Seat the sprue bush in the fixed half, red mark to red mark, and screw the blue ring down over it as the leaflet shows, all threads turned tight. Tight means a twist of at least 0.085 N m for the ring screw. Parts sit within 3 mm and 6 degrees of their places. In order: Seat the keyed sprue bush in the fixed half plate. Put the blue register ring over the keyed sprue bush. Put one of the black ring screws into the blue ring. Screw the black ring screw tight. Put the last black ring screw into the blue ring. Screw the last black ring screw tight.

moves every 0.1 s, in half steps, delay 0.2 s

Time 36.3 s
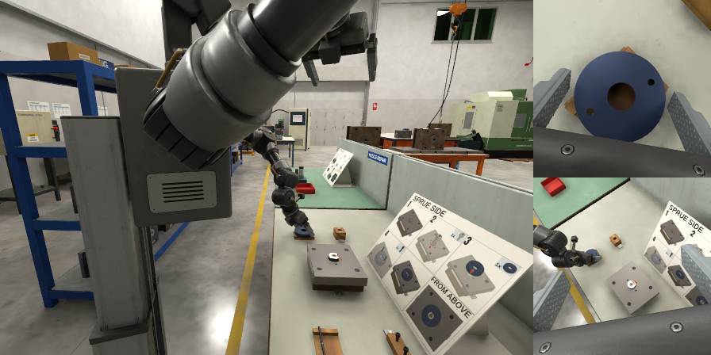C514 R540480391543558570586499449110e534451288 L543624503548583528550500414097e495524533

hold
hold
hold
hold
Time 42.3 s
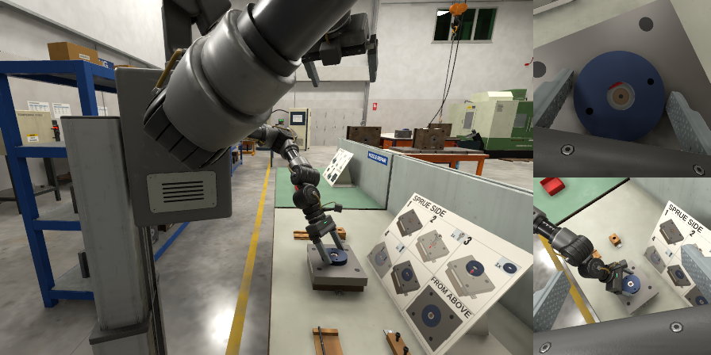C514 R541482391542559569586498449104e534451287 L556611430542583464436499423098e516520509

R556578501485494500460 L493456560500486500500
R563596497482494501460 L496464590498480499500
R561608494478492501461 L496470609498474499500
R556614492477492503500 L493472615500472500500e443470575
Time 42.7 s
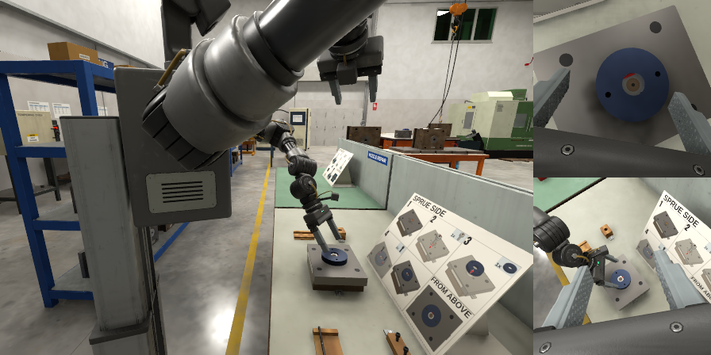C514 R551495391540565565588494452047e540459288 L555603440546583467443499418098e511514518

R548614486474490504500 L493472615501470498500e443468567
R542618479472488503500 L494474613501468498500e441470559
R537618475470486504500 L495474611500468500500e437476560
R533622475467484505500 L496472614500470500500e434474556
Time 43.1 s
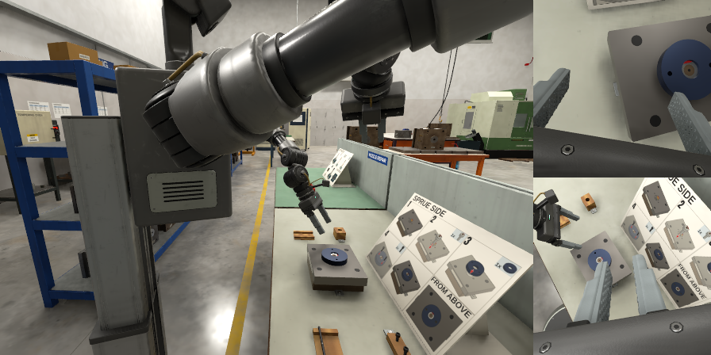C514 R561518389534576556591489460022e548471291 L553597463552582477460500408098e499508532

R528622475467484505500 L496474614500472500500e434474552
R522622475469484506500 L494476609501474498500e437474544
R517622470470484509500e522536525 L494478593501478498500
R514622467470482509500e519528526 L494482574500484500500
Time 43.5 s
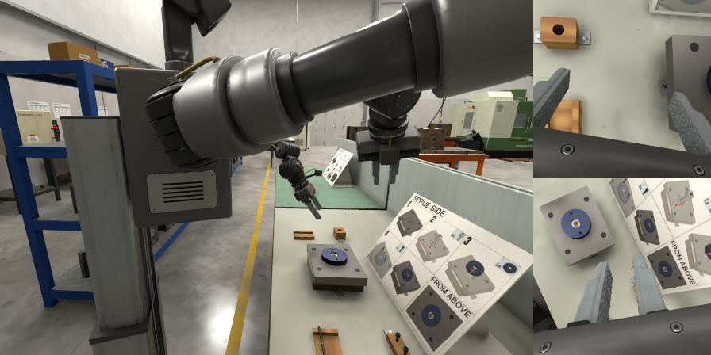C514 R567542384525588541595485473022e554481295 L553592485556582487479499402098e487504542

R513620464473484508500e518534528 L498488549500490500500
R511622465474484508500e520548529 L499492532
R510622467474484508500 L500498515
R510622467476484509500
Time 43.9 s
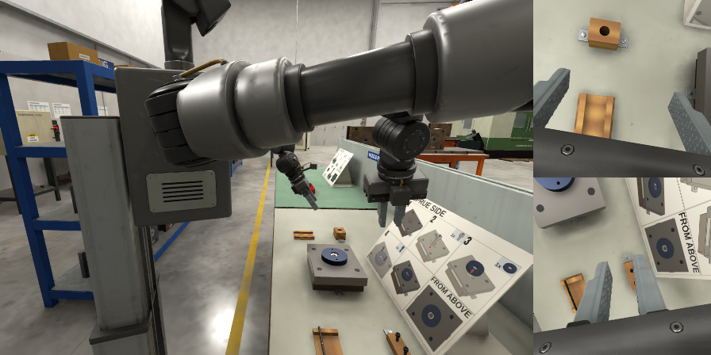C514 R569566378515595526598488487022e558489300 L552590496557582492487499401098e479501546

R510620467478486510500
R511620465478486510500
R510618467481486509500
R509616469482488507500
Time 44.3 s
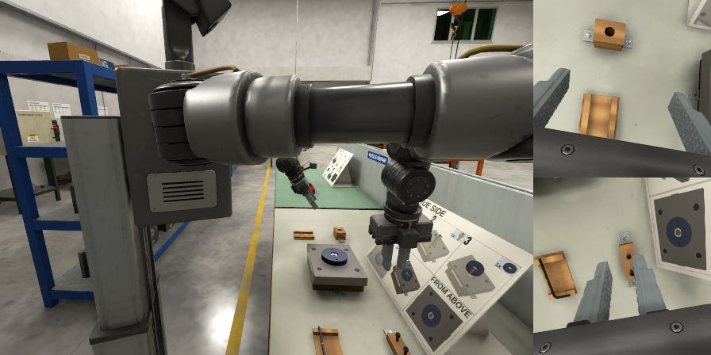C514 R571589371507599512600494499022e561501306 L552589497557582492487500401098e479501547

R508602473486490507500
R508584477489492504500
R505558483494494504500
R502538490
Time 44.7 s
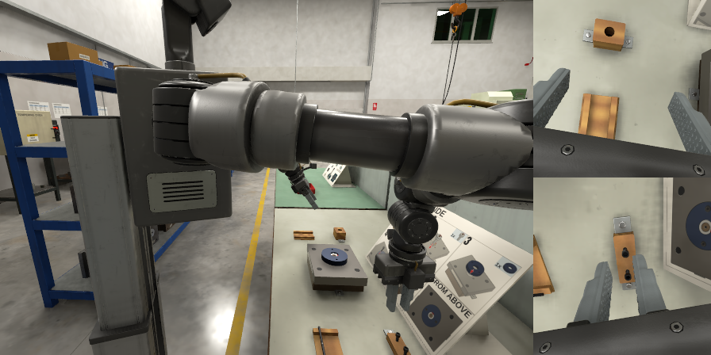C514 R573610366501600502600499507022e562513311 L552590497557582492487500401098e479501547

R502516496
R501504498498500499500
hold
hold
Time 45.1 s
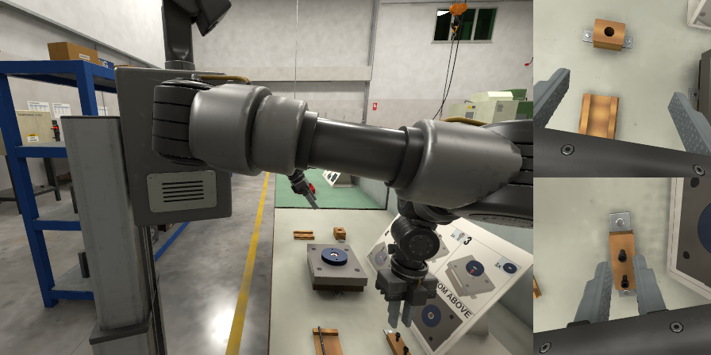C514 R573615364500600500600500509022e562516313 L552589497557582492487500401098e479501547

R500500500
R500504500500500500497
R498514499
R499522497
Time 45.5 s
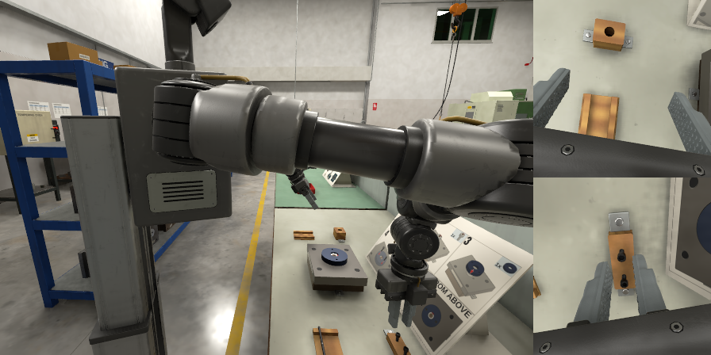C514 R574615364500600500600500509022e562516313 L552589497557582492487500401098e479501547

R499528497
R501526498
R498524499
R500514500
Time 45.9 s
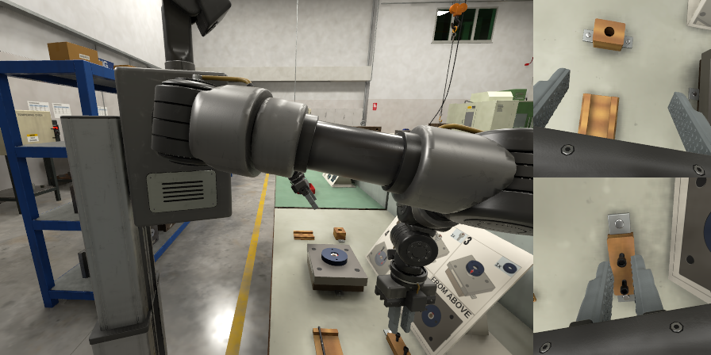C514 R573620364500600500600500509019e562519314 L552589497557582492487500401098e479501547

R500508500500500500497
R500502500
hold
R500498500501500498484
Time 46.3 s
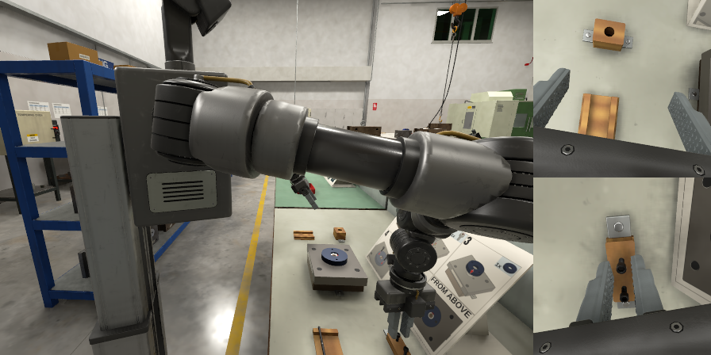C514 R574622364500600500600500509016e562520314 L552589497557582492487500401098e479501547

hold
R500500500
hold
hold
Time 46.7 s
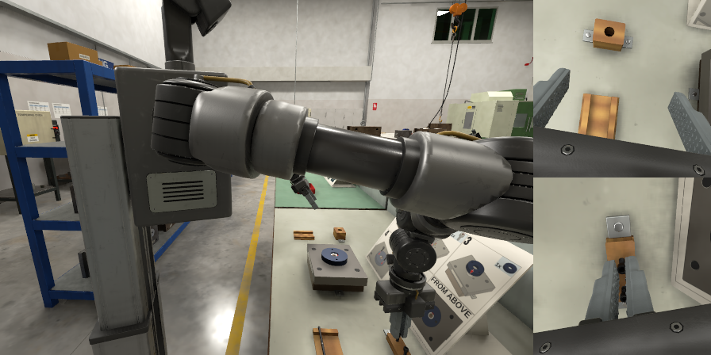C514 R574622364501600500600499509009e562520314 L552589497557582492487500401098e479501547

hold
R500490500
R498480504
R495464515500494500500
R492454534500488500500
R487440555500476500500
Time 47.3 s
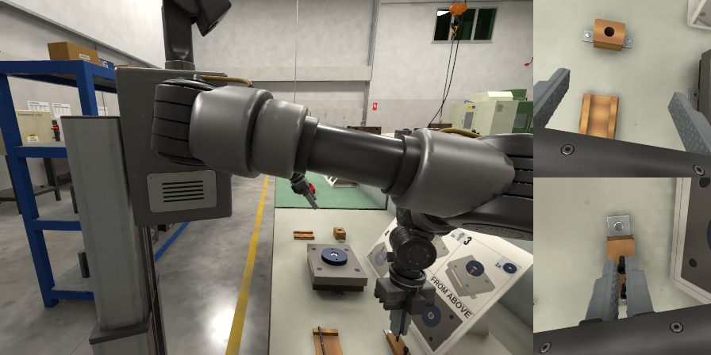C514 R573619365500600500600499510009e562518314 L552589497557582492487500401098e479501547

R481434573499466502500 L499500502
R479432587499458502500
R477438597500454500500
R475452603500448500500
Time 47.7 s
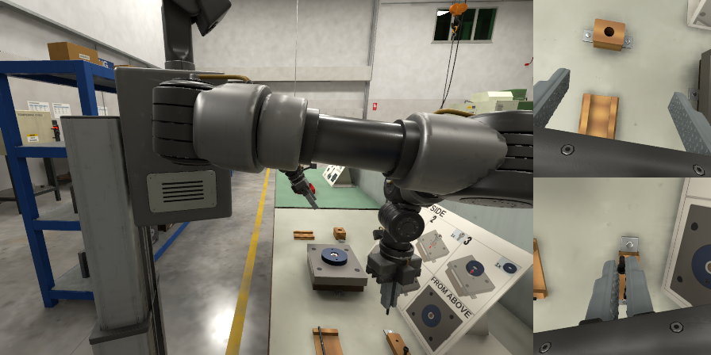C514 R570606378500600500595500530009e565511323 L552589497557582492487500401098e479501547

R473466611500442500500
R473480612499440502500
R472490614500440500500
R472498614500444500500
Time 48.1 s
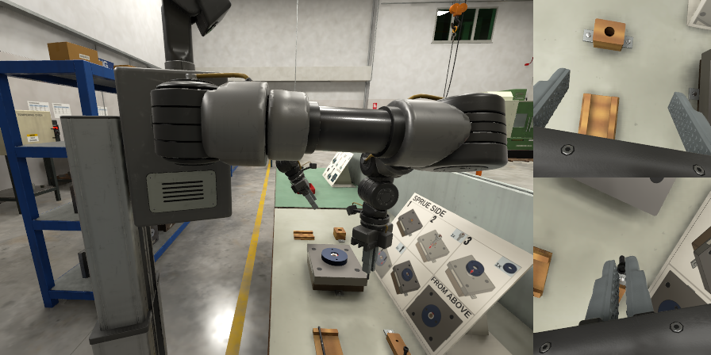C514 R565599399500600500578500563009e566506343 L552589497557582492487500401098e479501547

R472504614501446498500
R473506612500452500500
R474504609502456501500
R477502597502464501500
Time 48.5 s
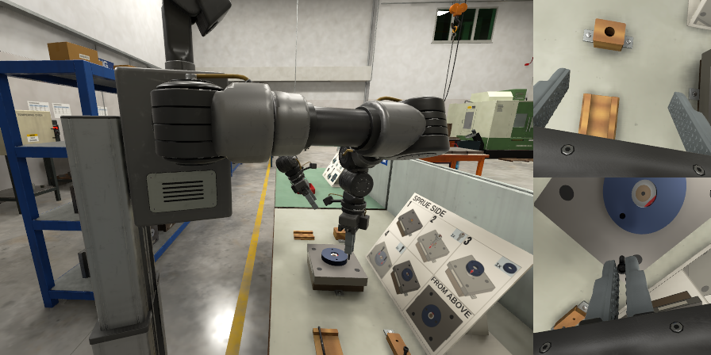C514 R560599421500600500550500587009e562506366 L552589497557582492487500401098e479501547

R481502579501474498500
R488502553501484498500
R492502534501490498500
R496500514
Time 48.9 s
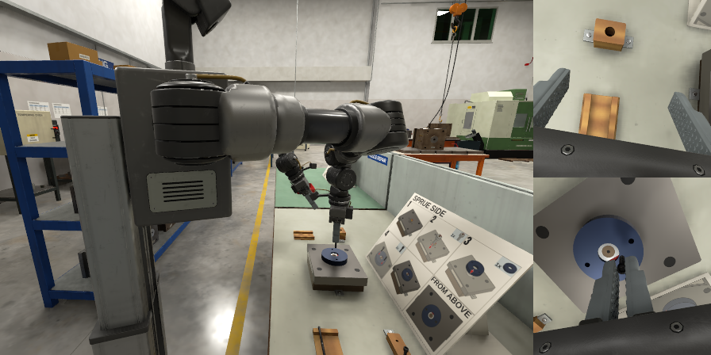C514 R556600437500600500532500595009e555506382 L552590497557582492487499401098e479501547

R498500504
hold
hold
hold
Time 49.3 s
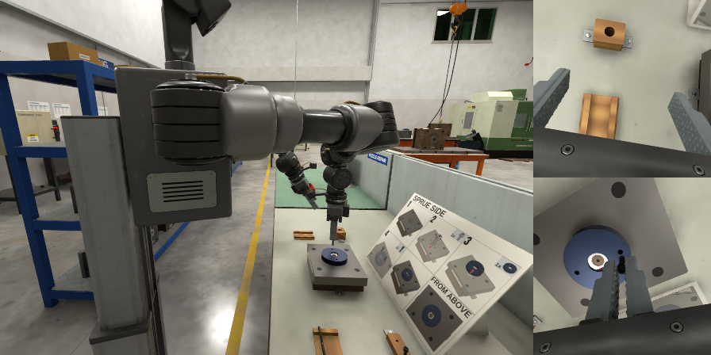C514 R555600439500600500530500595009e554506383 L552589497557582492487500401098e479501547

R500502500
R499506497
R499510497
R499512497
R501512498
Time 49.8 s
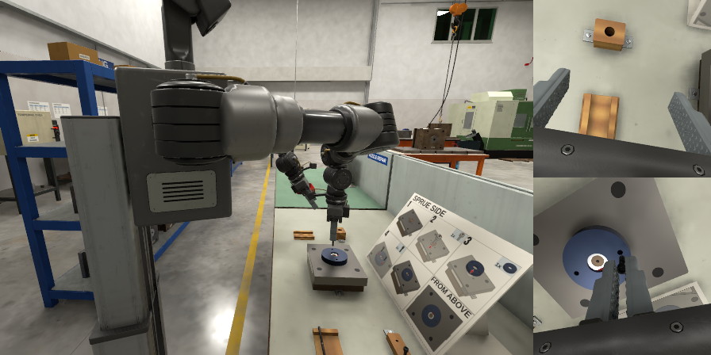C514 R555601439500600500530500595009e554507383 L552589497557582492487500401098e479501547

R498512499
R498512499
R498512499
R500512500
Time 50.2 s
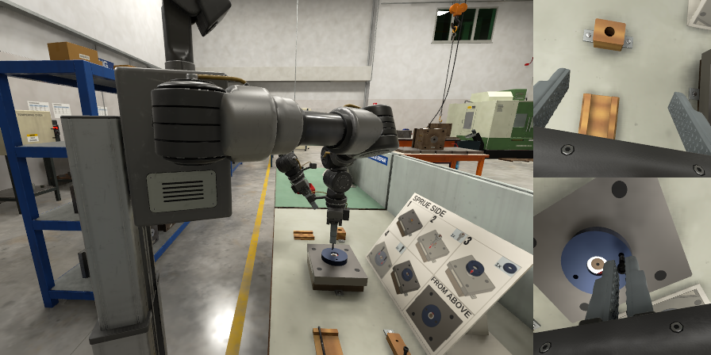C514 R555603439500600500530500595009e554508384 L552589497557582492487500401098e478501547

R500510500
R500510500
R501510498
R499512497
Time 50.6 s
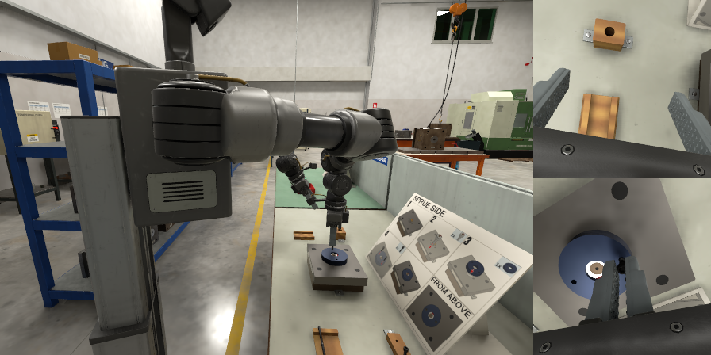C514 R555606439500600500530500595009e554510384 L552589497557582492487500401098e479501547

R499512497
R498512499
R500512500
R500510500
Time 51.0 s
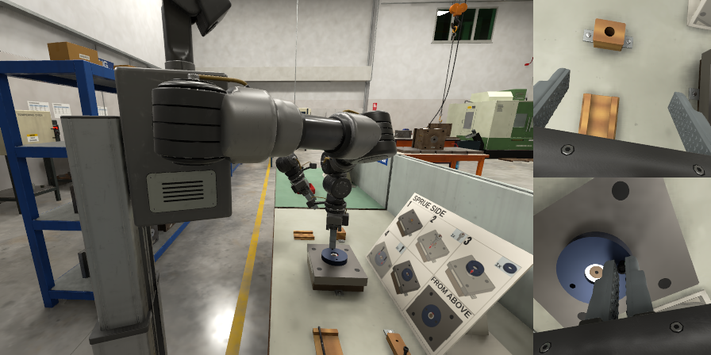C514 R555608438500600500530500595009e554511384 L552589497557582492487500401098e479501547

R500500500
hold
hold
hold
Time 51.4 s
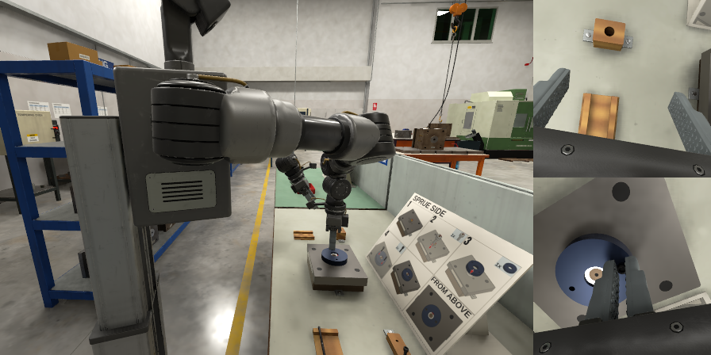C514 R555608438500600500530500595009e553512384 L552589497557582492487500401098e479501547

hold
hold
R500500500500508500500
R502500501500550500500
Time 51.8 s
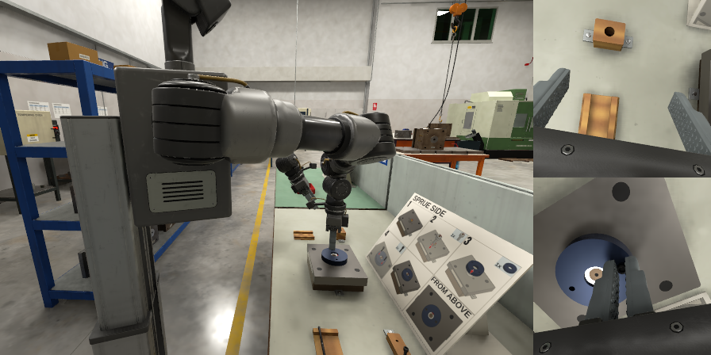C514 R555608438500600500530500595009e553512384 L552589497557582492487500401098e479501547

R502500501500596500500
R500500500500626500500
R500500500500634500500e500520489
R500500500500636500500e500504496
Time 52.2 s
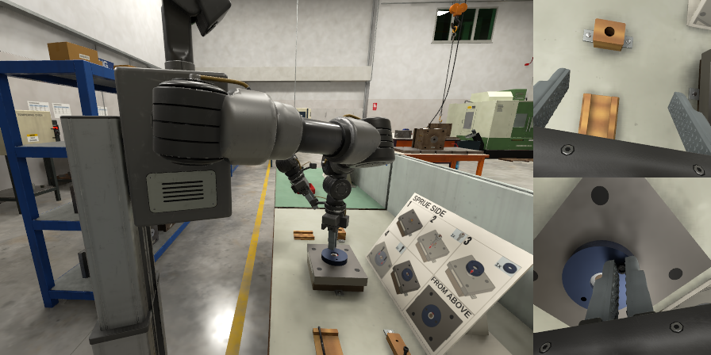C514 R555608438500600500574500568009e554515383 L552589497557582492487500401098e479501547

R500500500500634500500e500498500
R500500500500632500500e500502500
R500500500500632500500e500502500
R500500500500632500500e500500500
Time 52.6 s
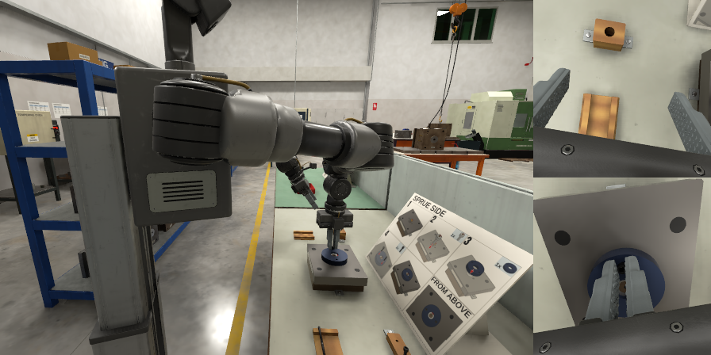C514 R555608438500600500599500483009e554516383 L552589497557582492487500401098e479501547

R500500500500632500500e500502500
R500500500500634500500e501500498
R498500499500632500500e501502498
R498500499500634500500e501500498
